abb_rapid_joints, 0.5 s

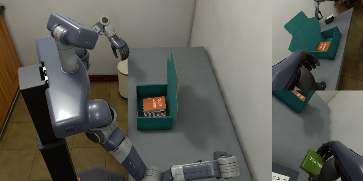R joints 49 52 -24 65 58 -100 -77, 533 -400 955, 10 -5 -99, 49 87 0, 55, tips 14 11 125, 21 81 125, 4 81 125, -12 81 121, -28 77 109. L joints 88 63 -57 69 103 -107 -83, 373 467 1001, 8 -19 -98, -40 89 -21, 47, tips 15 -16 125, 21 -77 126, 4 -78 125, -13 -78 122, -28 -80 109. Torso joints 610. Base. Camera -22 -872 2044, 25 68 -69, 93 -36 0
T_ROB_R: MoveAbsJ [49.2,51.8,-24.2,64.7,57.9,-100.5,-77.2], vmax, fine, tool0;
T_ROB_R: g_MoveTo 55.0;
T_ROB_R: Set_thumb [14.1,10.9,124.6];
T_ROB_R: Set_index [21.0,80.9,125.4];
T_ROB_R: Set_middle [4.3,80.9,125.4];
T_ROB_R: Set_ring [-12.2,80.8,121.4];
T_ROB_R: Set_little [-28.0,76.9,108.9];
T_ROB_L: MoveAbsJ [87.7,63.0,-57.4,68.8,102.8,-107.0,-82.7], vmax, fine, tool0;
T_ROB_L: g_MoveTo 46.5;
T_ROB_L: Set_thumb [15.2,-16.0,124.5];
T_ROB_L: Set_index [21.2,-77.3,125.8];
T_ROB_L: Set_middle [3.7,-77.8,124.9];
T_ROB_L: Set_ring [-12.6,-77.9,121.7];
T_ROB_L: Set_little [-27.9,-80.1,109.2];
Set_torso [610.1];
Set_base [0.0,0.0,0.0];

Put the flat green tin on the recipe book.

T_ROB_R: MoveAbsJ [54.8,43.2,-27.2,84.0,59.6,-107.2,-68.2], vmax, fine, tool0;
T_ROB_R: g_MoveTo 40.4;
T_ROB_R: Set_thumb [13.2,29.2,122.6];
T_ROB_R: Set_index [20.7,71.8,124.6];
T_ROB_R: Set_middle [3.8,73.5,124.2];
T_ROB_R: Set_ring [-11.8,77.6,120.9];
T_ROB_R: Set_little [-27.9,76.8,108.9];
T_ROB_L: MoveAbsJ [87.7,62.8,-57.5,68.8,102.7,-106.9,-82.9], vmax, fine, tool0;
T_ROB_L: g_MoveTo 46.2;
T_ROB_L: Set_thumb [14.6,-16.0,124.1];
T_ROB_L: Set_index [21.2,-77.2,125.9];
T_ROB_L: Set_middle [3.7,-77.7,124.9];
T_ROB_L: Set_ring [-12.5,-77.4,121.8];
T_ROB_L: Set_little [-27.9,-80.3,109.2];
Set_torso [611.2];
Set_base [0.0,0.1,0.0];
